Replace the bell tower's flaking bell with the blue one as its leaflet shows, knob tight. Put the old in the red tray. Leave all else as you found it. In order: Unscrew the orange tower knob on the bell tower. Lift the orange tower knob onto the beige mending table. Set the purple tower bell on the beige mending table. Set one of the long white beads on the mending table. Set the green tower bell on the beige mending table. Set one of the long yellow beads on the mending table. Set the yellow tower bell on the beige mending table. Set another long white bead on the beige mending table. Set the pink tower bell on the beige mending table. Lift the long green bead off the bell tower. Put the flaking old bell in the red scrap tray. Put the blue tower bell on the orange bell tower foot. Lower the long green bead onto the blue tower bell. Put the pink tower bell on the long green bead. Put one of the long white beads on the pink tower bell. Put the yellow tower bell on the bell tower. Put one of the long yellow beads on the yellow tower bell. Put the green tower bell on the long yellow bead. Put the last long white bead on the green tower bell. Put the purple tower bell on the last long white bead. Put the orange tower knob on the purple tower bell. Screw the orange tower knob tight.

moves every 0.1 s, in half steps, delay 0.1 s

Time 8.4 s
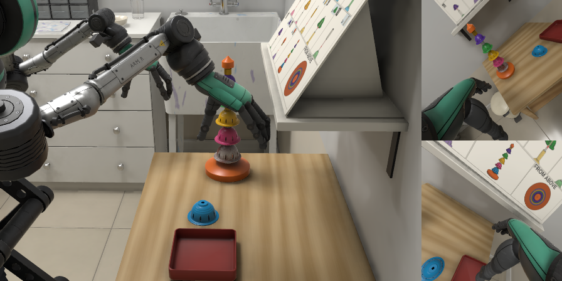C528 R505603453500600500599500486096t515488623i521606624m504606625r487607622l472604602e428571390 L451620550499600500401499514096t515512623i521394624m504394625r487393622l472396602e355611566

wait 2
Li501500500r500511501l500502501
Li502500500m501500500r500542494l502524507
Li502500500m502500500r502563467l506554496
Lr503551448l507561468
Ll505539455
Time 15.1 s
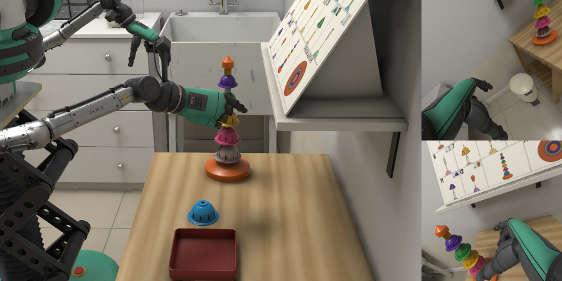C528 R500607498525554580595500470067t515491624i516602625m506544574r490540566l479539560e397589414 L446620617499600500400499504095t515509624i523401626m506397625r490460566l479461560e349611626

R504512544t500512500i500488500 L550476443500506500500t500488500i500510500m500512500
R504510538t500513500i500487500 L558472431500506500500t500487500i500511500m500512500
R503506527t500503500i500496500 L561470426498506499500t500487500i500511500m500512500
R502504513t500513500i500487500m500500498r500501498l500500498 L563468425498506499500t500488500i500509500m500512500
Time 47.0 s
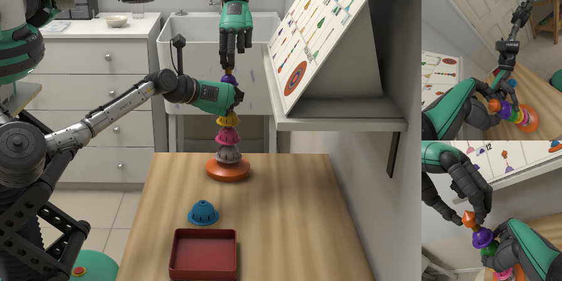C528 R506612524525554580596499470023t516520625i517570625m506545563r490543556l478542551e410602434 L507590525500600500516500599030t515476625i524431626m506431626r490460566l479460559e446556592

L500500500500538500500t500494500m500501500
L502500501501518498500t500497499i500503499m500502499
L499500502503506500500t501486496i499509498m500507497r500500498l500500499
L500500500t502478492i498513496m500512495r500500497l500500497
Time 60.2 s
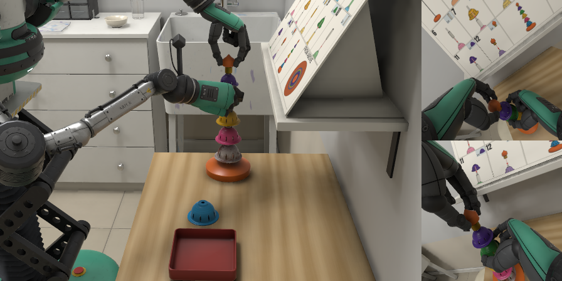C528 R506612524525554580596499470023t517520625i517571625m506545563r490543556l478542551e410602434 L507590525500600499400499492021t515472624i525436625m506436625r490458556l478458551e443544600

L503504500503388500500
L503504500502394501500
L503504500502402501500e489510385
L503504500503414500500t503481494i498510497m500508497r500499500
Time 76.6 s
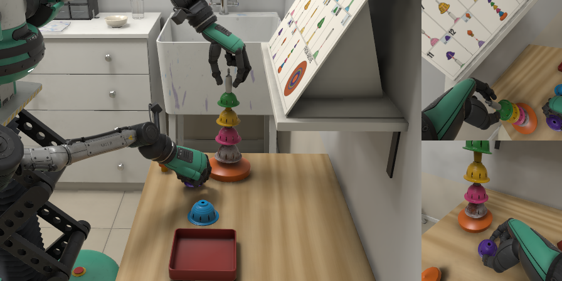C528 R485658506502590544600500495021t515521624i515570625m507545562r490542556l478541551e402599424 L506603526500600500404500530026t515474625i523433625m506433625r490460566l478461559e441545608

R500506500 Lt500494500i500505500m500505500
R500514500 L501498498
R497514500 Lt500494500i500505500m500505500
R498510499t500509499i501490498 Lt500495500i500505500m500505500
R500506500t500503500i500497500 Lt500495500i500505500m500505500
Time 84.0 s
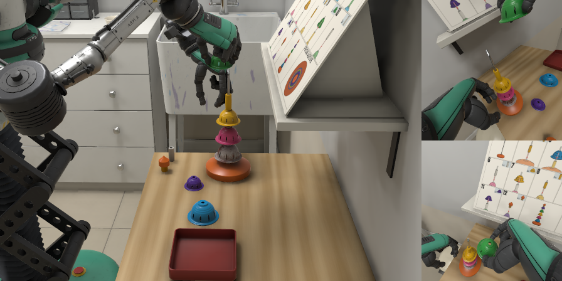C528 R500583505502590544600499496023t515520624i515572625m507545562r490543556l478542551e422574426 L497620541491596473405500532027t515474625i524433625m506432626r490460566l478461559e430553629

R504600483 L541470462487498502500
R506606487 L518494449
R509602487e483528496 L505502446
R506602490 L498506453500498500500
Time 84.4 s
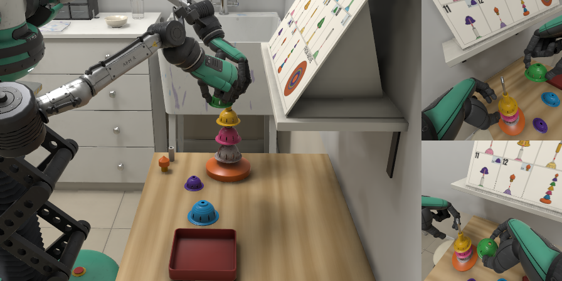C528 R501605501502590544600500496023t515520624i515572625m507545562r490543556l478542551e415581423 L507613534488593464405500531027t515474625i524433625m506432626r490460566l478461559e435552622

R506602490498500499500 L498504466
R507602492 L497502482
R507602492
R506600490500500500500
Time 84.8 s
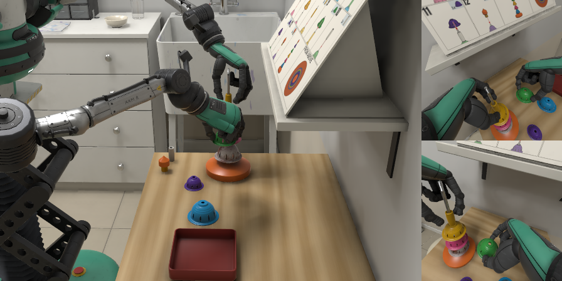C528 R503627498502590544600500496023t515520624i515572625m507545562r490543556l478542551e412588423 L507614526489593464405500530027t515474625i524433625m506432626r490460566l478461559e438553617

R506596490
R504586493e497522516
R501574496e498518514
R498556499
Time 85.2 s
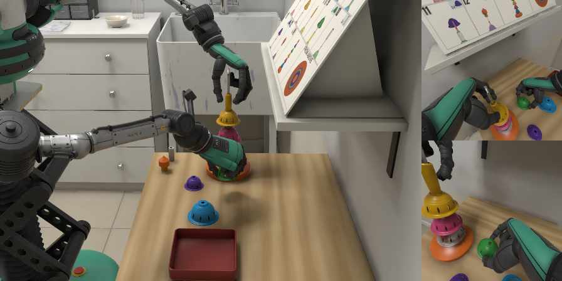C528 R505648496501590544600500497023t515520624i515572625m507545562r490543556l478542551e410594427 L507614526489593464405500530027t515474625i524433625m506432626r490460566l478461559e438553617

R498540499
R500518500
hold
hold
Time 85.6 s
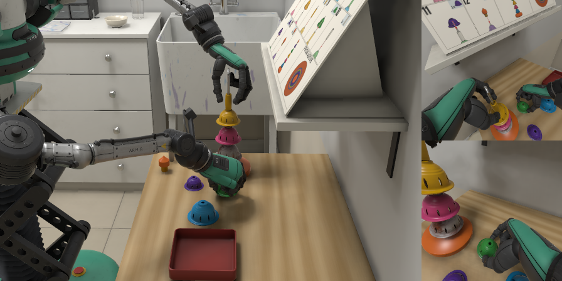C528 R505658496501590544600500496023t515520624i515572625m507545562r490543556l478542551e410597429 L507614526489593464405500530027t515474625i524433625m506432626r490460566l478461559e438553617

hold
R500500500
Lt500494500i500505500m500506500
L498498499
Lt500494500i500505500m500506500
Lt500494500i499506500m500506500
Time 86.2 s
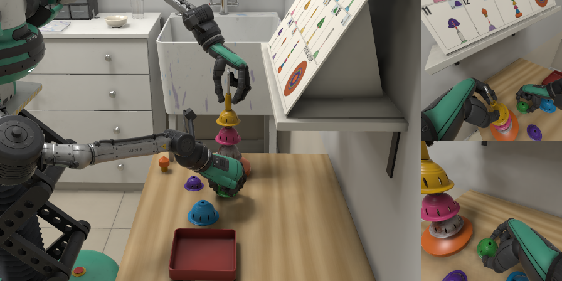C528 R505658496502590544600500496023t515520624i515572625m507545562r490543556l478542551e410597429 L507614526489593464405500530017t515469625i524437625m506438626r490460566l478461559e438553617

Lt500495500m500506500
L500500500t500495500i500506500m500506500
Lt500496499i500502499m500501499
Lt501492497i499503499m500502498r500500499
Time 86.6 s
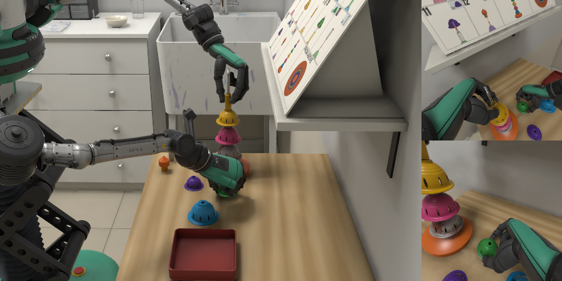C528 R505658496502590544600500496023t515520624i515572625m507545562r490543556l478542551e410597429 L507614526489593464405500530010t515467625i524441626m506442627r490460566l478461559e438553617

Lt501487495i499504498m500504497r500500497l501500497
Lt501487496i499506498m500506497
Lm500507497r500500497
Lr500500497l501500498
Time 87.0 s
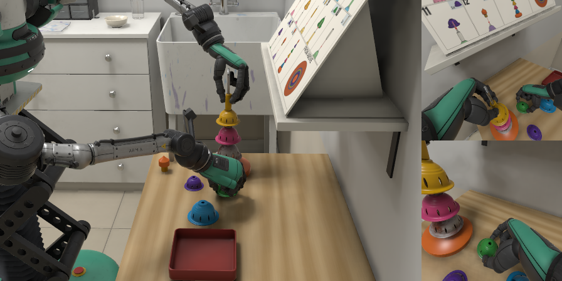C528 R505658496502590544600500496023t515520624i515572625m507545562r490543556l478542551e410597429 L507614526489593464405500530009t515465624i524441626m506441626r490460563l479461556e438553617

Ll501499498
Li498506498r500500497l500500498
Lr500500497l500500498
hold
Lr500499497l500499498
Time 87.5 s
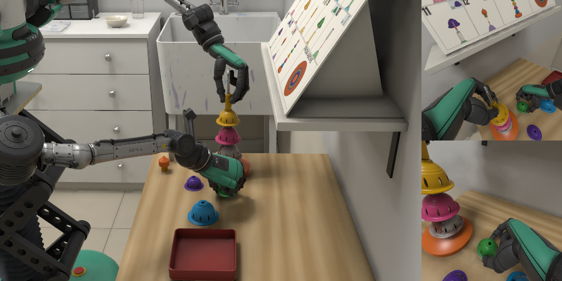C528 R505658496502590544600500496023t515520624i515572625m507545562r490543556l478542551e410597429 L507614526489593464405500530009t515465624i523441626m506442626r491460559l479460553e438553617

hold
L500492500
L500478500501500498500r499499499l500499499
L498466499511500496500e501470493
L498462496522500493500e507456477
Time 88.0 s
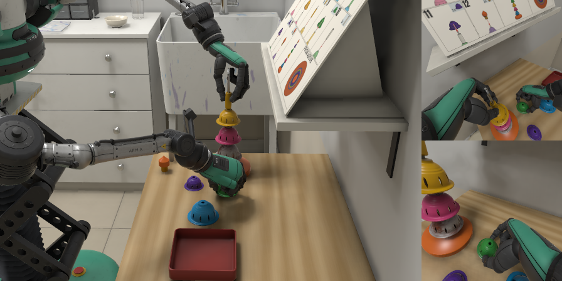C528 R505658496502590544600500496023t515520624i515572625m507545562r490543556l478542551e410597429 L507612526489593464405500530009t515465625i523441626m506442626r490459557l479459552e438552617

R498502499 L498460493532500491500r500498499
R498510499 L498458493536500489500
R500514500 L497460495536500489500
R502512501 L497460495533500489500
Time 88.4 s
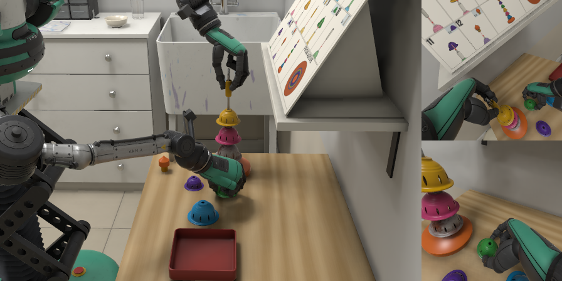C528 R505659496502590544600500496023t515520624i515572625m507545562r490543556l478542551e410598429 L507604526495599485405500530008t515465624i523441626m506442626r490457556l478459551e439542611

R499508502t501506499i501495499 L498458496529500491500
Rt500501500i500501500 L498456499522500493500
Rt500499500 L498450499
Rt500498500i500501500 L499444502499500502500e489474504
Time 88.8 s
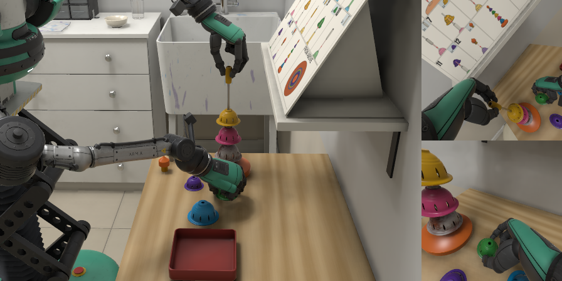C528 R505660496502590544600500496024t515520624i515573625m507545562r490543556l478542551e410598430 L506595525502600506405500530008t515465624i523441626m506443625r490457556l478459551e440535604

Rt500497500i500502500 L499442504492500503500
Rt500497500i500502500 L499444504492500503500
R499494502t500492500i500507500m500499504r500499504l500499502 L490456512492500503500
R500480500t500492500m500498507l501497503 L472476526
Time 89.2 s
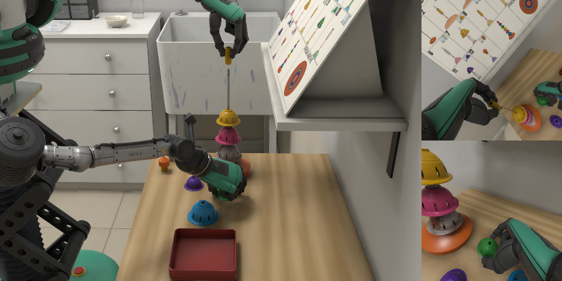C528 R505661496502590544600500496028t515517624i515576625m507545562r490543556l478542551e410598430 L506583526501600503405500530008t515465625i523441626m506443625r490457556l478459551e438531605

R502458501t500495500m500498507r500499503l501498505 L464510535497496500500
R502436504t500497500i500504500m500500506r500499505 L467550532497492500500
R502424510m500500505r500499505 L473584525499490502500e495520527
R503422524r500499505l500500502 L479598521502490501500e500524518
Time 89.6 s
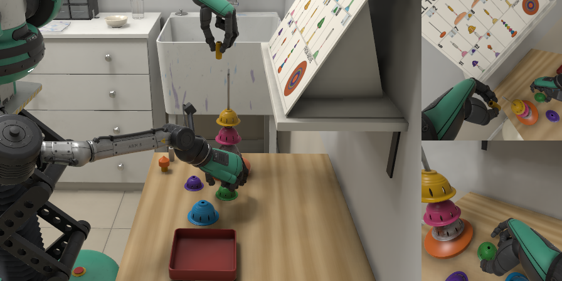C528 R505652497502590544600500496037t515510624i515582625m507543570r490541561l479539556e410596428 L500585532500600500404501527008t515465625i523441626m506443625r490457556l478459551e435531614

R504422532r500500502l500500502 L479598521502490501500e502530515
R504424535r500500502e523478504 L479600521500490500500e505534512
R503424537l501500502 L477600520500488500500e506536508
R503422540 L477598520500488500500e509540502
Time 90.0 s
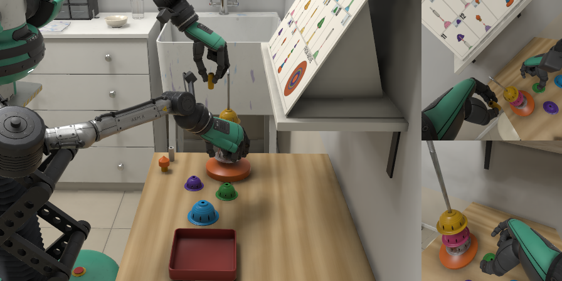C528 R506636502502590544600500496039t515509624i515584625m507543574r490541565l478539558e414592428 L495607537500600500402500520008t515465625i523441626m506443625r490457556l478459551e435538617

R503440545 L479600521500488500500e507542504
R502466555 L479600521500490500500e507544501
R503488561 L479598521500490500500e507546498
R503502558 L479598519500490500500e508550494
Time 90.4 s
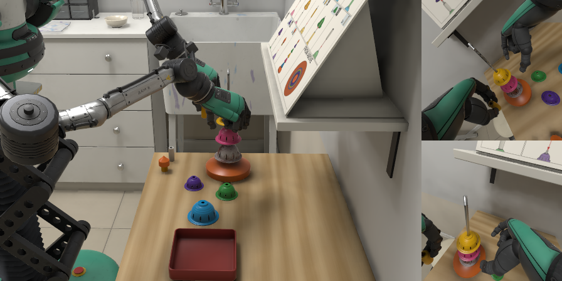C528 R506623512502590544600500496039t515509624i515584625m507543574r490540566l479539560e420589432 L490629541500600500401500511008t515465625i523441626m506443625r490457556l478459551e437547618

R502504547 L484592515500490500500e508550491
R501504535 L489580509e506546490
R500502524 L495564503e505538488
L499548502e504528490
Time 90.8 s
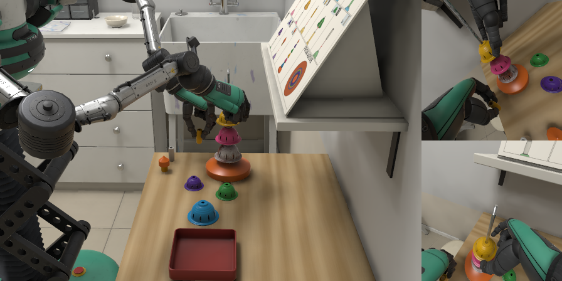C528 R507624523501590543600500496039t515509624i515584625m507543574r490540566l479539560e424590439 L486649545499600500400499505008t515465625i523441626m506443625r490457556l478459551e438557616

R499500502 L499530502t499489496i500506498m500505498e504518490
hold
hold
L500498500498500499500
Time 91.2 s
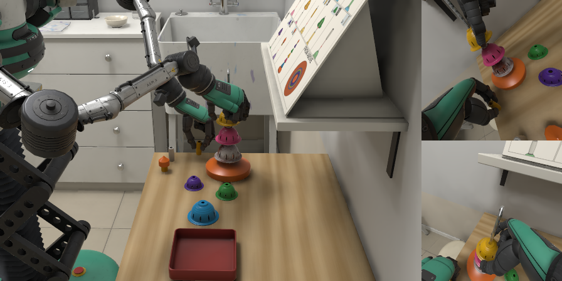C528 R507624524502590543600500496039t515509624i515584625m507543574r490540566l479539560e424590440 L486656545499600500400499505008t515465624i524441625m506443625r490457556l478459551e439561615

hold
hold
R500498500500502500500t500505500i500494500 L497506500495500493500
L495512503489500488500
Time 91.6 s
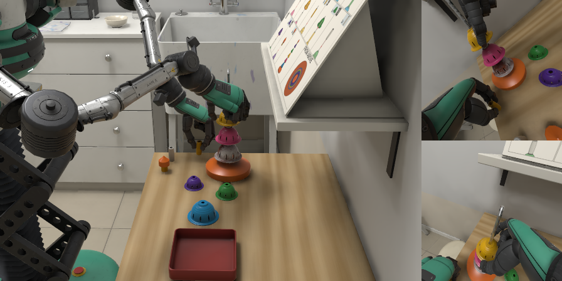C528 R507624524502590543600500496039t515509624i515584625m507543574r490540566l479539560e424590440 L486656545500600500400500505007t514465624i525442625m507443625r490457556l478459551e439562615

L496514505491500492500
Rt500504500i500495500 L499512504495500496500t501491498i499504499m499504498
Ri500495500 Lt500497499i500501499m500501499
Rt500503500 Lt500501500i500499500m500499500
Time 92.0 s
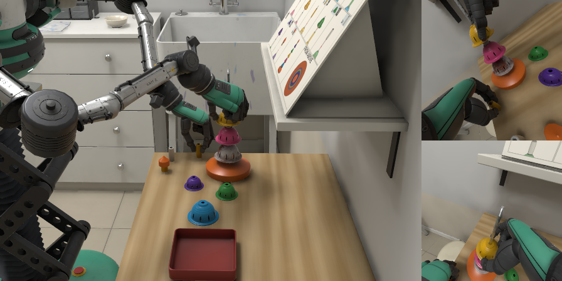C528 R507624525502590543600500495031t515514624i515578625m507543574r490540566l479539560e424590440 L486659545506600494400506505008t514465624i525442625m506442625r490457556l478459551e437565618

Rt500499500i500501500 Lt500501500i500498500
Rt500504500i500497500r500500499 Lt500502500i500498500m500498500
Rt500508499i501492499m500500498r500500497l500500498 Lt500502500i500497500m500497500
Rt500512498i501488498m500500497 Lt500506500i500494500m500493500r500501501l500501501
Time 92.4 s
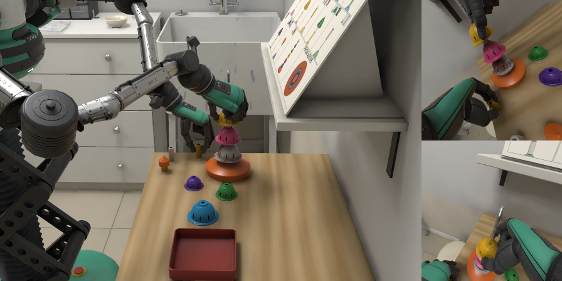C528 R507624524502590543600500495028t515516624i515575625m507543574r490540566l479539560e424590440 L486659545506600494400506505012t514467624i525439625m506440625r490457556l478459551e437565618

Rm500500497r500500497l501500497 Lt501507500i499494500m500492500r500501502l501502503
Rt500512499i501487498m500500497r500500497l501501497 Lm500495500r500502506l500502505
Rt501511499m500500497 Lr500501504
R500496500m500500497r500500497l500500498 L500498500r500501507l500500502
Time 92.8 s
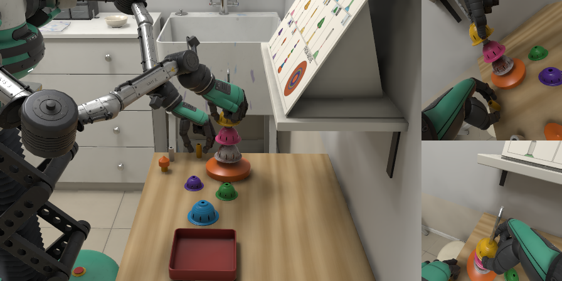C528 R507623524502590543600500495026t515517624i515574625m507543570r490540562l479540556e424590440 L486659545506600494400506505026t515473624i524433625m506433625r490459560l478461555e437565618

R500484500t501512498m500500497r500500497l500500498 L500486500l501500502
R502464501 L500470500r500501503
R500438500i502489498m500500497r500501497l500501498 L503450500497500500500r500500502e495468515
R499416502 L510436498496504502500l500500502e494458516
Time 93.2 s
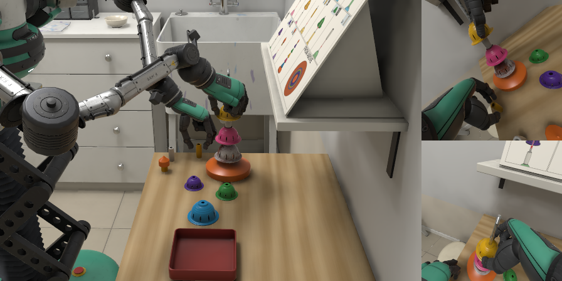C528 R507618524502590543600500495026t515517624i515574625m507543566r490540559l479540553e425589440 L486655545506600494400506505026t515474624i524433625m506433625r490460565l479461557e437564619

R499402502 L527430497489510506500e489456522
R500400500m500501498r500501499l500501498 L546430495482516508500l500500502e487458521
R502400501 L558430495477520509500e488460516
R501402496 L559432493475522510500e493458505
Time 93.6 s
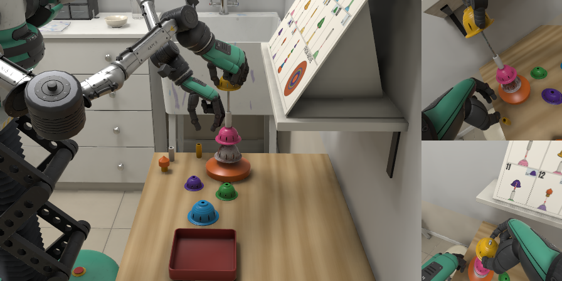C528 R507597524502590543600500495026t515517624i516574625m507544564r490542557l478541551e429582440 L493640544501599483401503513026t515474624i524433625m506433625r490459566l479461559e435555623

R498418472i501488498m500501499r499501499 L559434490475522510500
R495442445 L555434482478520507500e505478488
R481492425502500501500 L539458465483514504500e512508484
R467532416 L521482449489508504500e518516473
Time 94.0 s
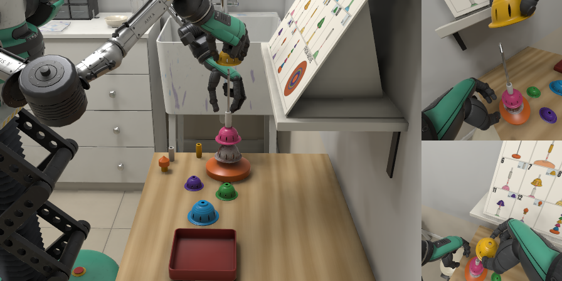C528 R505582517502590543600500496027t515517624i515574626m507545562r490542556l478542551e430574438 L505626540491594467404500528026t515474624i524433625m506433625r490459566l479461560e435547622

R462558419 L508498446e519514469
R467570429 L501504450e518506468
R486584448 L497506460e514502472
R513592469 L497502470e510502479
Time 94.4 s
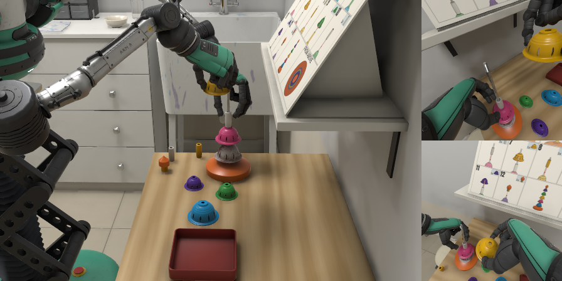C528 R499596500502590544600500495027t515517624i515574626m507545562r489543556l478542551e417580423 L507626529489593465405500530026t515474624i524433625m506433625r490459566l479461560e438550615

R536596489 L499502486e506498487
R551594505 Le503502497
R559590514498500499500
R561590516
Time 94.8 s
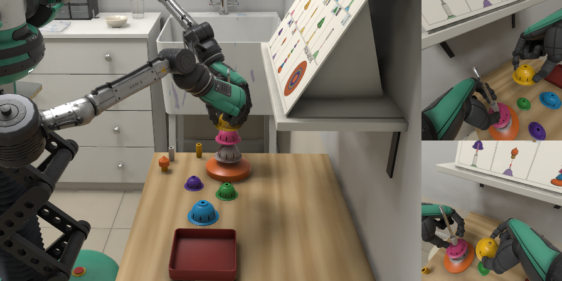C528 R507617498501590544600501496027t515517624i515574626m507545562r489543556l478542551e414586424 L507626526489593465404500530026t515474624i524433625m506433625r490459566l479461560e440550613

R561586516 L498498499
R558588516e530518557
R558588516
R556584514
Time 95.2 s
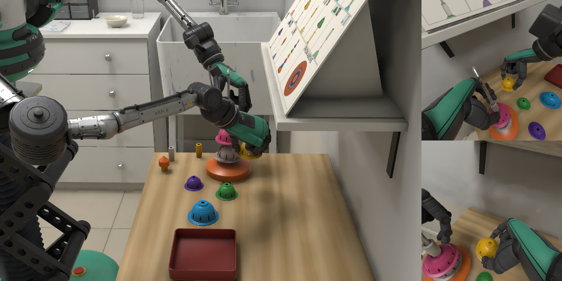C528 R521636501501590544600501496027t515517624i515574626m507545562r489543556l478542551e421592436 L507626526489593464405500530026t515474624i524433625m506433625r490459566l479461560e440550613

R540582511
R523574507
R510558504
R503540503498500499500
